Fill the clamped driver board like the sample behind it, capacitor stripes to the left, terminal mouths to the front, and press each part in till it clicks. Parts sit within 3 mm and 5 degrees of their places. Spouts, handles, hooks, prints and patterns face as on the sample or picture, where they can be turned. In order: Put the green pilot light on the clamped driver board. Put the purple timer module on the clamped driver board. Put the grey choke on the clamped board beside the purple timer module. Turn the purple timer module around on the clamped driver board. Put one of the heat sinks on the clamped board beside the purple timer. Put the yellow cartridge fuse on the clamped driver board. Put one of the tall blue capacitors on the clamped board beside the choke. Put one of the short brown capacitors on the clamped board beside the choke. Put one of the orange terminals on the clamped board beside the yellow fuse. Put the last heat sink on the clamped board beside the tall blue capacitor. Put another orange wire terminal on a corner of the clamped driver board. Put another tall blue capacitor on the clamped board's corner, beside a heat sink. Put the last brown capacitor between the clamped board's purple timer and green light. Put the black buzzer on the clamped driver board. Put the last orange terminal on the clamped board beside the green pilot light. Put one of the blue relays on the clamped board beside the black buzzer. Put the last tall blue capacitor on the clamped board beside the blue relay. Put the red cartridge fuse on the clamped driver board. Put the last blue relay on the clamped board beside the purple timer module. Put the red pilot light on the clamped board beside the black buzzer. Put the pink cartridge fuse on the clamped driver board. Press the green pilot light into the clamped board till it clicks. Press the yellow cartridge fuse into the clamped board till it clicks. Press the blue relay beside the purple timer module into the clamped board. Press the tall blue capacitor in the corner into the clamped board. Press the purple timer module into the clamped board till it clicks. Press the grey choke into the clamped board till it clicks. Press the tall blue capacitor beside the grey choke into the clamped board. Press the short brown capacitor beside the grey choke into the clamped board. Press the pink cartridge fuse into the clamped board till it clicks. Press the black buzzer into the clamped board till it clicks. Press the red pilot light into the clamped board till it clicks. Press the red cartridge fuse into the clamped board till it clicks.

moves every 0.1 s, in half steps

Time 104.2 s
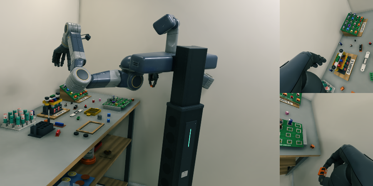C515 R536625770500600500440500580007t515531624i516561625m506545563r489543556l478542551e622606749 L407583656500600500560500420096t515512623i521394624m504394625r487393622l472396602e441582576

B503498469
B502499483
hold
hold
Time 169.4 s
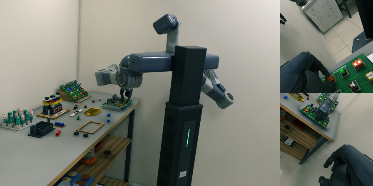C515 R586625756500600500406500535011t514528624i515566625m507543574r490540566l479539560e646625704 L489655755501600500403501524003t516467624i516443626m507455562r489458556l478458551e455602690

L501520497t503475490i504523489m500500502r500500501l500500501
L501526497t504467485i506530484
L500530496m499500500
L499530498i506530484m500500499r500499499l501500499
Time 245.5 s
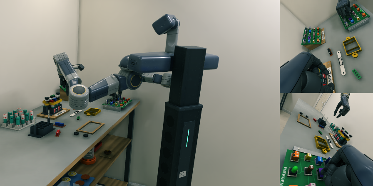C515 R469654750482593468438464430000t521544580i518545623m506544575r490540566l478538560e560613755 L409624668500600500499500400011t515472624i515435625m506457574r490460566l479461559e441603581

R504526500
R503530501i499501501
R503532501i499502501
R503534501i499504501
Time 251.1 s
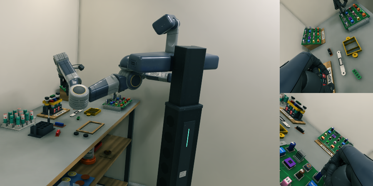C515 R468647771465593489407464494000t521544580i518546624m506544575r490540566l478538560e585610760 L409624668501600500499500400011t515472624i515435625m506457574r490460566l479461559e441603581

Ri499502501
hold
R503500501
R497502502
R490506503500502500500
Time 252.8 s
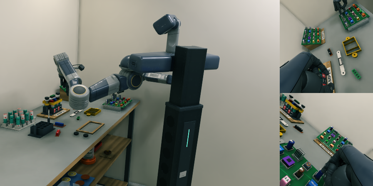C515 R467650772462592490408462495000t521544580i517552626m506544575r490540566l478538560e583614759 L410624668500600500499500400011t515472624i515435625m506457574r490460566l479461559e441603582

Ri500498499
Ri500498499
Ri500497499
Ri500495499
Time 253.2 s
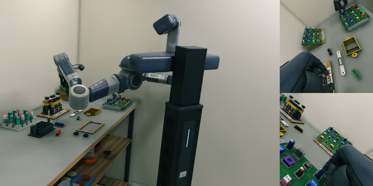C515 R468650772462592490408461495000t521544580i516553626m506544575r490540566l478538560e584614759 L410624668500600500499500400011t515472624i515435625m506457574r490460566l479461559e441603582

R500532500i501494498
R497512499
R495490499i501492498e492474509
R500480496
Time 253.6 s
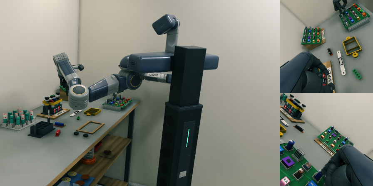C515 R466649772465593489407464494000t521544580i518545624m506544575r490540566l478538560e583612760 L409624668501600500499500400011t515472624i515435625m506457574r490460566l479461559e441603582

R509474488
R522480471i500501500
R532488456i499504501
R534500450i499503501e538494498
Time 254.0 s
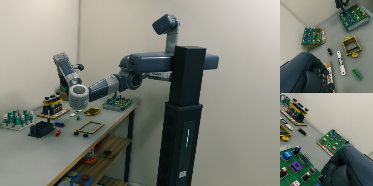C515 R471646765465593490407464494000t521544580i517546624m506544575r490540566l478538560e588609760 L409624668500600500499500400011t515472624i515435625m506457574r490460566l479461559e441603581

R531512454500498500500i500500501e535500496
R521518469e520506495
R512518484i500501500
R505510493
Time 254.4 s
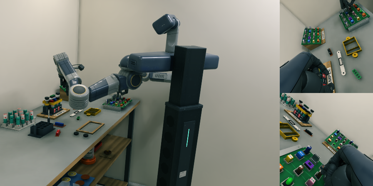C515 R475649759465593490407464494000t521544580i518546624m506544575r490540566l478538560e594609759 L409624668501600500499500400011t515472624i515435625m506457574r490460566l479461559e441603581

Ri500502501
hold
hold
R495502503
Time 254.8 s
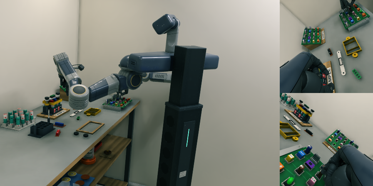C515 R475649759465593490407464494000t521544580i518547624m506544575r490540566l478538560e594610759 L409624668501600500499500400011t515472624i515435625m506457574r490460566l479461559e441603581

R489506504500502500500
R490508503
R498510501
R503512501
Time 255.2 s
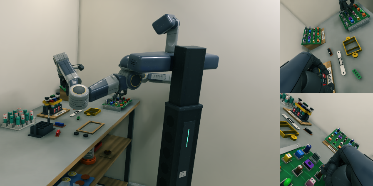C515 R472651760465593490407464494000t521544580i518547624m506544575r490540566l478538560e592611759 L409624668501600500499500400011t515472624i515435625m506457574r490460566l479461559e441603581

R504514500
R504520500
R502526499i499500500
R502528499
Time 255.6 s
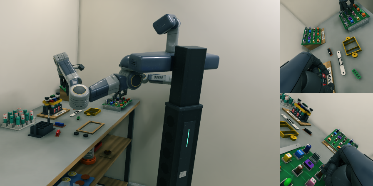C515 R472652760463592490408462495000t521544580i517549625m506544575r490540566l478538560e592613759 L409624668500600500499500400011t515472624i515435625m506457574r490460566l479461559e441603581

R504532500
R507534500i500498499
R507536500
R507536500
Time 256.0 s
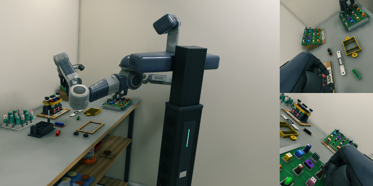C515 R473652760462592490408461495000t521544580i516552626m506544575r490540566l478538560e592614758 L409624668500600500499500400011t515472624i515435625m506457574r490460566l479461559e441603582

R507538500i500497499
Ri500495499
hold
hold
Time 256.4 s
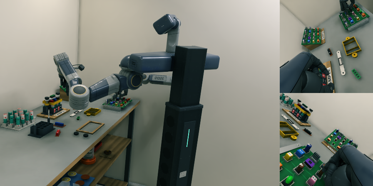C515 R473652760462592490408461495000t521544580i516553626m506544575r490540566l478538560e593614758 L409624668500600500499500400011t515472624i515435625m506457574r490460566l479461559e441603582

Ri501491497
hold
R504538500i501490497
R502542499i501492497
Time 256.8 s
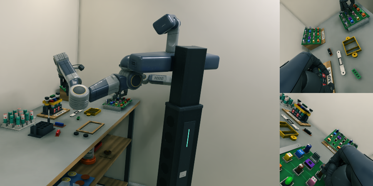C515 R473652760462592490408461495000t521544580i517549625m506544575r490540566l478538560e593614758 L409624667500600500499500400011t515472624i515435625m506457574r490460566l479461559e441603582

R500546500
R500550500
R500552500i501492497
R500554500
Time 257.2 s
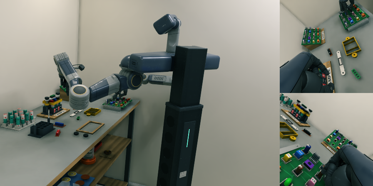C515 R472652760461591490408460495000t521544580i517548624m506544575r490540566l478538560e592615758 L410623667500600500499500400011t515472624i515435625m506457574r490460566l479461559e441603582

R503554501
R507554500
hold
R507554500e497506499
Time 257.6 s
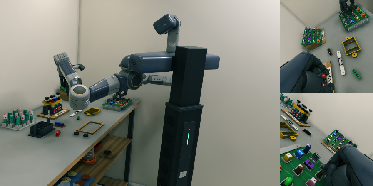C515 R473652760461591490408460495000t521544580i517549625m506544575r490540566l478538560e592615758 L410623667500600500499500400011t515472624i515435625m506457574r490460566l479461559e441603582

R509554499e497504499
R510554501
hold
Ri502489496
hold
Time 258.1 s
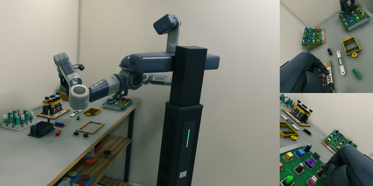C515 R474652760460591490409460495000t521544580i517552626m506544575r490540566l478538560e593614758 L410623667500600500499500400011t515472624i515435625m506457574r490460566l479461559e441603582

Ri502488495
R503548501i502486495
R498522501
R496494500i502487495
R503488498i502487495
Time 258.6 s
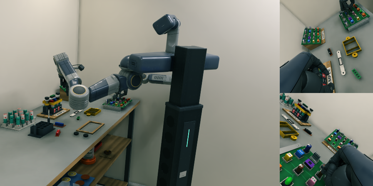C515 R473652760464593490407463495000t521544580i518545623m506544575r490540566l478538560e592612759 L409624668501600500499500400011t515472624i515435625m506457574r490460566l479461559e441603582

R518490492i502490496
R538492482i500502501e533490497
R550494478i499506502e547492493
R541498483500498500500e537498492
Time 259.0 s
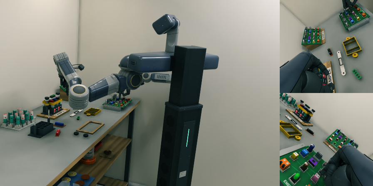C515 R479650758464593490407464495000t521544580i518545623m506544575r490540566l478538560e599610758 L409624668500600500499500400011t515472624i515435625m506457574r490460566l479461559e441603581

R526502489i500502501
hold
hold
Ri499501500
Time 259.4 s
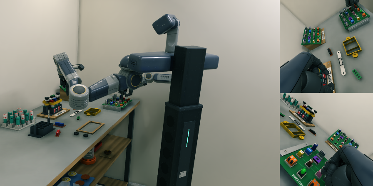C515 R482650756465593489407464494000t521544580i518547624m506544575r490540566l478538560e602610758 L409624668501600500499500400011t515472624i515435625m506457574r490460566l479461559e441603581

hold
hold
R496504500
R489508502
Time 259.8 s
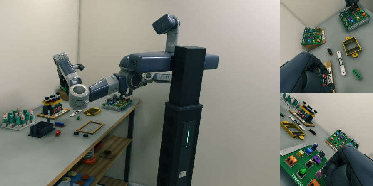C515 R482651756465593489407464494000t521544580i517547624m506544575r490540566l478538560e601610758 L409624668500600500499500400011t515472624i515435625m506457574r490460566l479461559e441603581

R492508502
R500508500500502500500
R503512498
R503514498i500502501
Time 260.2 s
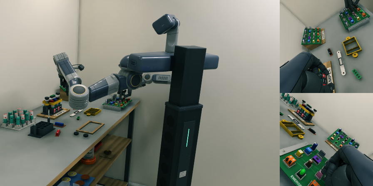C515 R481652757464593490407464495000t521544580i517548624m506544575r490540566l478538560e600611758 L409624668501600500499500400011t515472624i515435625m506457574r490460566l479461559e441603581

R503522501i500502501
R502526499
R503528498i500497499
R503530498i500496499
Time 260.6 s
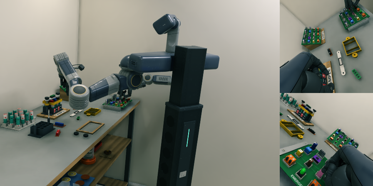C515 R481653757463592490408462495000t521544580i517551626m506544575r490540566l478538560e600613757 L409624668500600500499500400011t515472624i515435625m506457574r490460566l479461559e441603582

R505532497i501495498
R506534499
R509536499
Ri500496499
